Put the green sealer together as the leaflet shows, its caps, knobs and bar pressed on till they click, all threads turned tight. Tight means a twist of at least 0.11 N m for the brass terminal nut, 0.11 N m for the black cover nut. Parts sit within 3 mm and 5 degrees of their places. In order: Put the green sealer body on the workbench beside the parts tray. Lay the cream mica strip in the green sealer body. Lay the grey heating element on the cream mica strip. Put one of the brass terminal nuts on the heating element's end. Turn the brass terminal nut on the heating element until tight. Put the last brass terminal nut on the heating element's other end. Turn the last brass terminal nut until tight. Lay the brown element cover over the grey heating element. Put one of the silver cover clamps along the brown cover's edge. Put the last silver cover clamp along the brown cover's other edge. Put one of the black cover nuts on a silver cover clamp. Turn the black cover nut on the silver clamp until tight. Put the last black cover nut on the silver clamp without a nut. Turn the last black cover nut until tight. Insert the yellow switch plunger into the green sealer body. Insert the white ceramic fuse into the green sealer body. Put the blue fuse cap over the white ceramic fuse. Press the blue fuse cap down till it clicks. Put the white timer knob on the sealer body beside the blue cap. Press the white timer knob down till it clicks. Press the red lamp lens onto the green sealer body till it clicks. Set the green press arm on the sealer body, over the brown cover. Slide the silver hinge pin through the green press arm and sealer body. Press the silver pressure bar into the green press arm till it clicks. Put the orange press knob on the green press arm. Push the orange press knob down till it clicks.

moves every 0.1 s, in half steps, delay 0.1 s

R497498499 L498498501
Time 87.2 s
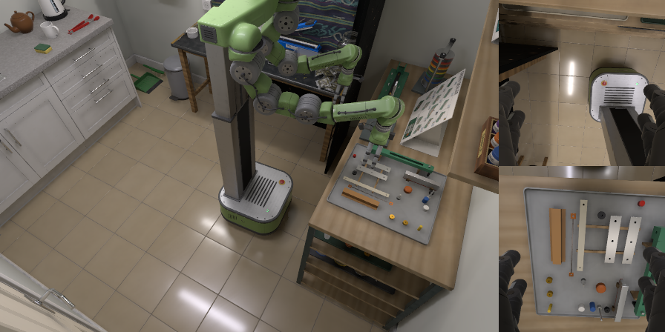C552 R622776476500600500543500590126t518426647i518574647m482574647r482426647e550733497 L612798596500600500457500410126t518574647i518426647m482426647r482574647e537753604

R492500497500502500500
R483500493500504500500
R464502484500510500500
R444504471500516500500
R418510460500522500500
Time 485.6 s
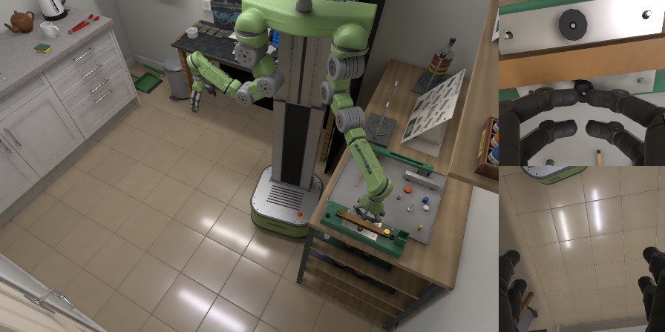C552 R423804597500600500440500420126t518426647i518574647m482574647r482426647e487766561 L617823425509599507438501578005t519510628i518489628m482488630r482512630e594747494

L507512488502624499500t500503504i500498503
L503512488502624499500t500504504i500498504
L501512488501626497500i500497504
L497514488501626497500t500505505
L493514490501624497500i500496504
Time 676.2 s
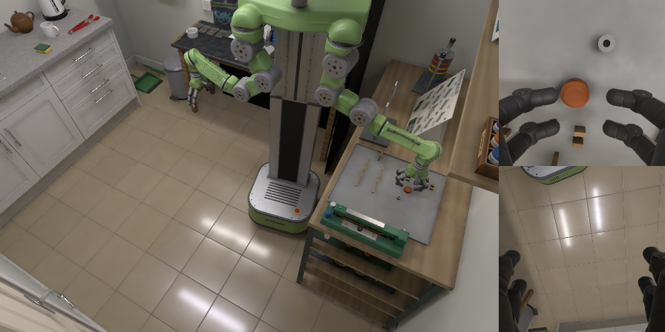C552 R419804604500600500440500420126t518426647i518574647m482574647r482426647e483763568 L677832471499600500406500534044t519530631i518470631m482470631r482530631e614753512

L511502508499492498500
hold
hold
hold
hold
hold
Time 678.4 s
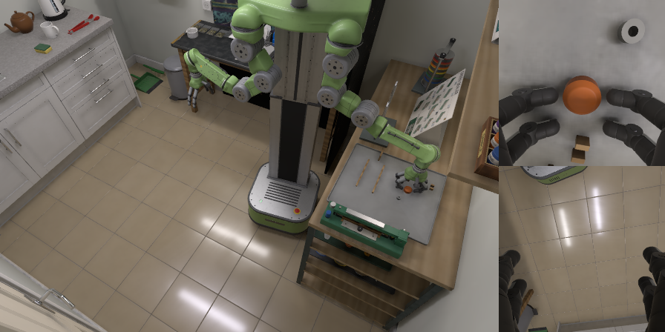C552 R419804604500600500440500420126t518426647i518574647m482574647r482426647e483763568 L678839471500600500405500531044t519530631i518470631m482470631r482530631e615755511

Li500503500m500503500r500497500
Lt500494500i500505500m500505500r500494500
Lt500491500i500505500m500505500
Lt500494500i500505500m500505500r500494500
Li500505500m500505500r500495500
Lt500502499i500504498m500503498r500496498
Lt500497497i500510495m500509496r500492495
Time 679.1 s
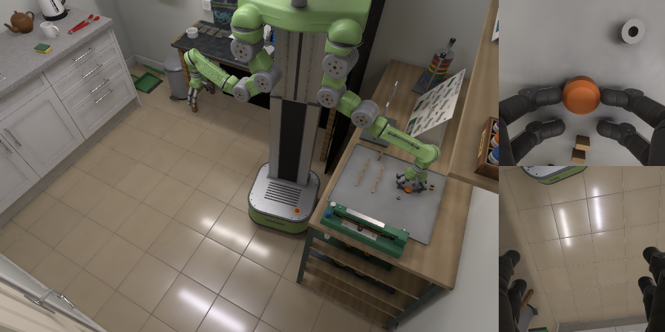C552 R419804604500600500440500420126t518426647i518574647m482574647r482426647e483763568 L678839471500600500405500531033t519524631i518475631m482477631r482522631e615755511

Lt500492495i500515492m500513493r500487492
Lt500490496m500513494r500488494
Lt500487495i500516494m500511496r500489496
Li500517494r500493499
Lt500489496i500515495m500502501r500498501
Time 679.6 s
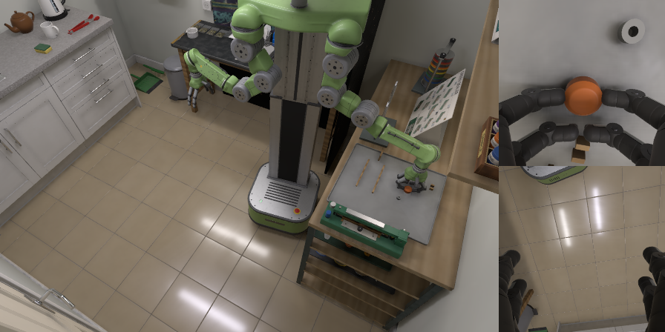C552 R419804604500600500440500420126t518426647i518574647m482574647r482426647e483763568 L678839471500600500405500531030t519523630i518477629m482492624r482507623e615755511

Lt500492497i500513496m500497503r500503503
Lt500495498i500509497m500493504r500507504
Lt500496499i500508498m500492504r500508504
L498496501t500497499i500507498m500493503
L498490501i500506499m500495502r500505502
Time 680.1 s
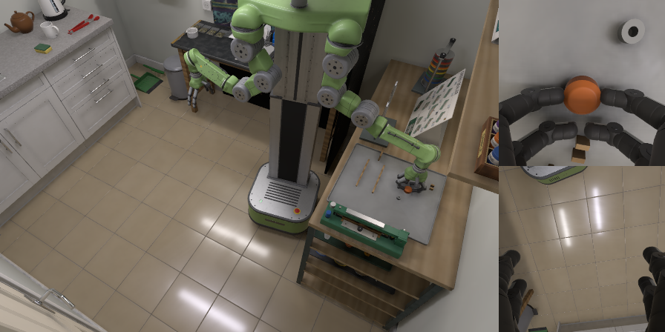C552 R419804604500600500440500420126t518426647i518574647m482574647r482426647e483763568 L678838471500600500405500531031t519523631i518477631m482486628r482513628e615755511

L498484501t500497498i500505498
L489478496t500497499m500498501r500503501
L478472491500496500500t500498499i500504498m500498500
L459468480501492502500
L439466470501488502500i500504499m500499500
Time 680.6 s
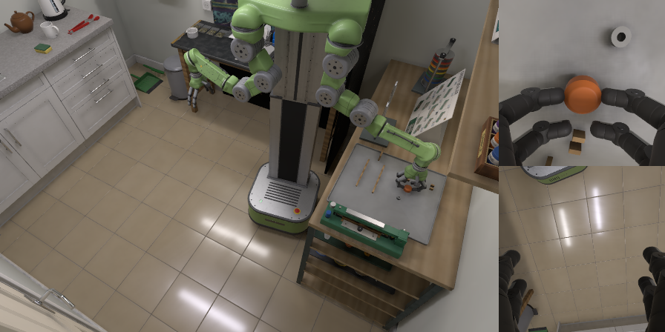C552 R419804604500600500440500420126t518426647i518574647m482574647r482426647e483763568 L675833470500600500404500529032t519524631i518477631m482482630r482517629e612753512

L418466460500486500500e452496506
L404464453500482500500
L394462447501480502500t500496499i500506498m500501500r500499500
L389460445501480502500t500495498m500502499r500498499e453496505
L386460444499480503500i500507497
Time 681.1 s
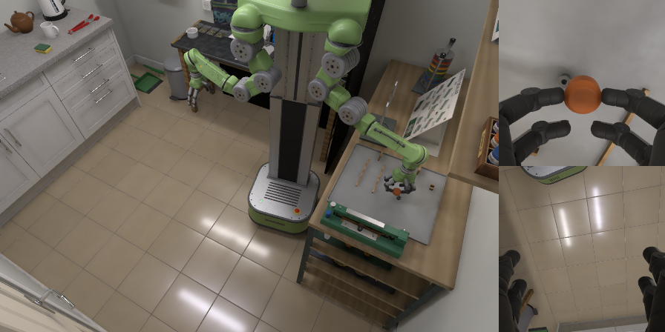C552 R419804604500600500440500420126t518426647i518574647m482574647r482426647e483764568 L649823456501600500401501513031t519524631i518477631m482482629r482517629e599751514

L386460444499480503500t499496499
L387458446501478502500i500506498
L385460447501478502500t500497499m500500501r500501501
L384460449499478503500i500505499m500499501
L384460454499480503500
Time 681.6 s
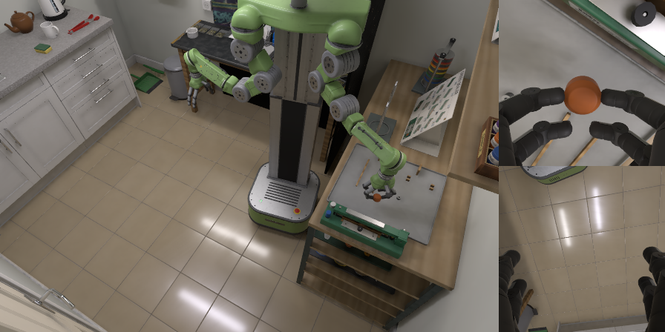C552 R419804604500600500440500420126t518426647i518574647m482574647r482426647e483764568 L623814443501600500400501496031t518524631i518477631m482483629r482516629e590746513

L382464462499480503500t500497499i500504499m500498501r500501501
L383470470499480503500t500498499r500501500
L391480477501482502500
L405492483501484502500r500501500
L430504489499488503500
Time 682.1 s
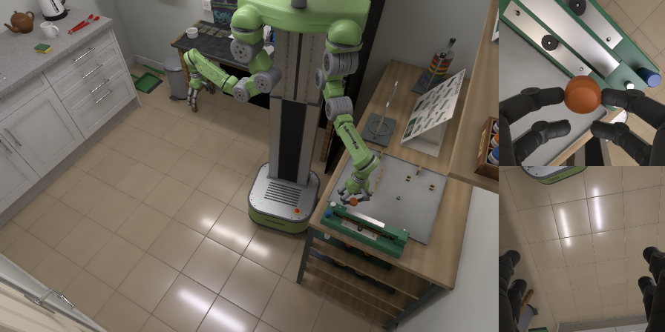C552 R419804604500600500440500420126t518426647i518574647m482574647r482426647e483764568 L591806434501600500403501477032t519524631i518476632m482481630r482517630e584746511

L453512494499492503500
L477514498501496502500
L491512500i500505498m500500499
L498508501t500497499m500501499
L501502502498500501500r500499500
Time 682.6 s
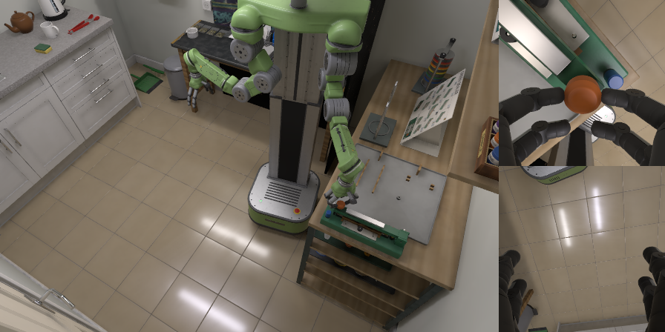C552 R419804604500600500440500420126t518426647i518574647m482574647r482426647e483764568 L584809433500600500404501474032t519524631i518477632m482481630r482518630e583747510

L503500501t500496498i500506497m500502499r500498499
Lt500495498i501507497
hold
Lt500496499
Li501506498
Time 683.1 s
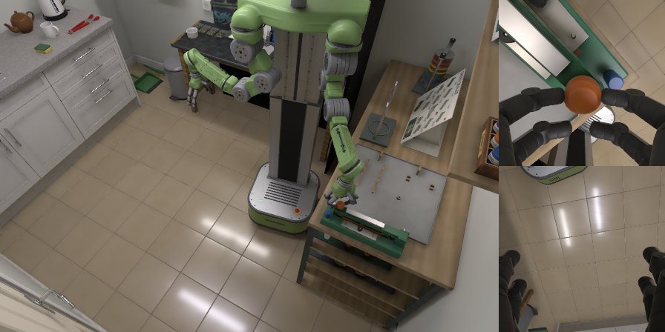C552 R419804604500600500440500420126t518426647i518574647m482574647r482426647e483764568 L585809433500600500404500474031t519524631i518477631m482483629r482516629e583747510

hold
Lt500497499i501505499m500499501r500501501
hold
L502498504i501504498m500498501r500502501
Lt500498499
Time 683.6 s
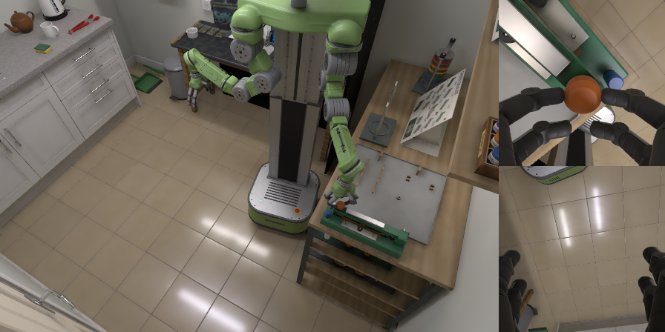C552 R419804604500600500440500420126t518426647i518574647m482574647r482426647e483764568 L585809433500600500404500474032t519524631i518477631m482482630r482517630e583747511

Le500546496
Li501504499
L502500499
Lt500496499i501505499m500501500r500499500
L502500499t500495498i501506498m500502499r500498499e500508496
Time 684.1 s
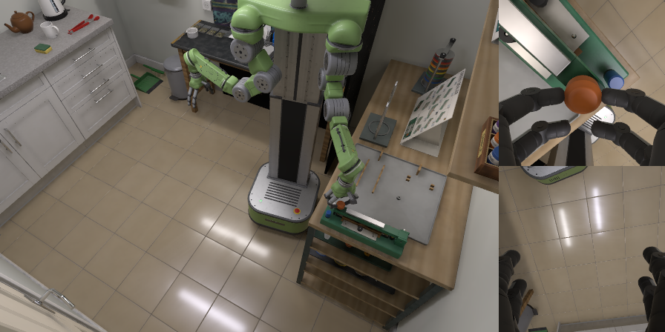C552 R419804604500600500440500420126t518426647i518574647m482574647r482426647e483764568 L585809433500600500404500474032t519524631i518477631m482481630r482517630e583747510

L502502499i501507497
L501506497
L499508498t499497499i501506498
L500512500i501505498
L501510502m500499501r500501501
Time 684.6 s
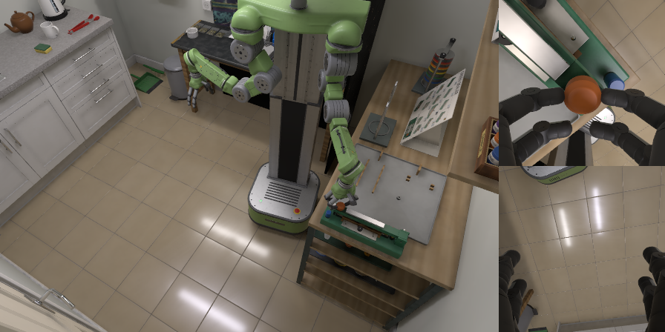C552 R419804604500600500440500420126t518426647i518574647m482574647r482426647e483764568 L585811433500600500404500474031t518524631i518477631m482483629r482516629e583749510

Lt500497499
L501502502i501504499
L501500502m500499500r500501500
Lt500498499
Lm500499500r500501500
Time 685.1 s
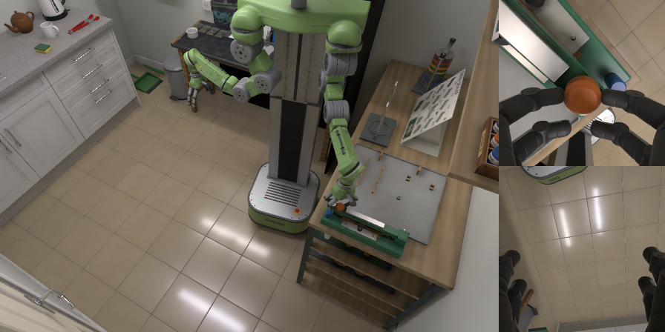C552 R419804604500600500440500420126t518426647i518574647m482574647r482426647e483764568 L585812433500600500404500474032t518524631i518476631m482482630r482517630e583749510

Lt500499499i500502499
Lt500499500i500501500m500501500r500499500
Lt500501500i500499500m500499500r500501500
Lt500502500i500498500m500498500r500502500
Lt500503500i500497500m500497500r500503500
Lt500503500i500497500m500496500r500504500
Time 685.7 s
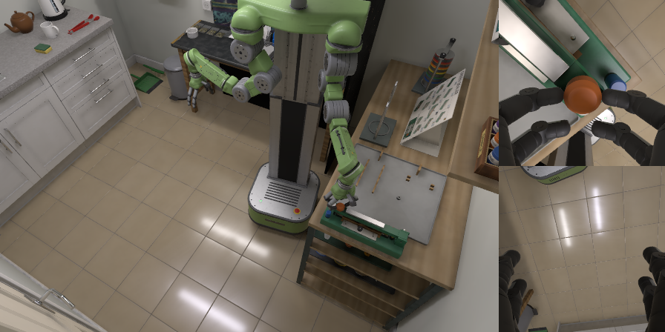C552 R419804604500600500440500420126t518426647i518574647m482574647r482426647e483764568 L585812433500600500404500474037t518527631i518474632m482479630r482519630e583749510

Lt500501499m500496500r500506500
Lt500499499i500501499m500496500
Lt500498500m500497501
Lt500498500r500502501
L501498502t501500500i500500499m500498501r500502501
L502494499
L502492499t500499500i500501500m500501500r500499500
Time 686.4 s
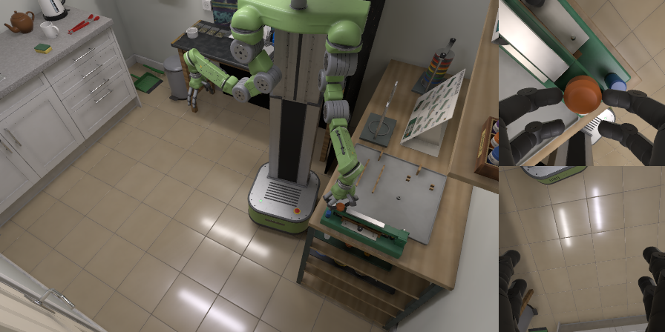C552 R419804604500600500440500420126t518426647i518574647m482574647r482426647e483764568 L585812433500600500404500474036t519526631i518474630m482474631r482526631e583749510

L500492500m500501500r500499500
L501496502
Lt500499500
Lt500498500i500503500m500503500r500497500
Lt500497498i500505498m500505498r500495498e500530496
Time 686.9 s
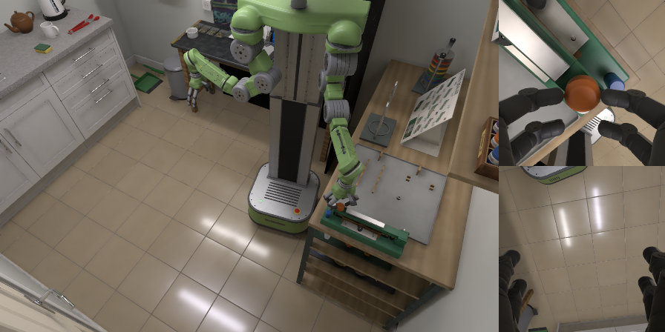C552 R419804604500600500440500420126t518426647i518574647m482574647r482426647e483764568 L585811433500600500404500474033t518525631i518475631m482476631r482524631e583748510

Lt500490495i500516492m500517492r500483492e500530496
Lt500499499i500502499m500502499r500498499
Lt500497499i500505499m500502500r500498500
Li500506498m500498502
L501504502t500494499i500509498m500503500r500497500
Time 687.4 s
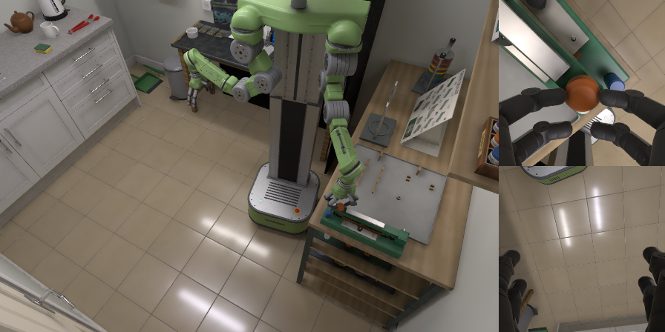C552 R419804604500600500440500420126t518426647i518574647m482574647r482426647e483764568 L585811432500600500404500474029t518523630i518478630m482483628r482517628e583749510

L501514502t500493498i500510497m500505499r500495499
L501526502t500492497i500512496m500506498r500494498
L502536504i500513496r500495498
L502544504t500491498i500514496m500504499
L502544504t500491498i500515496m500503499r500497499
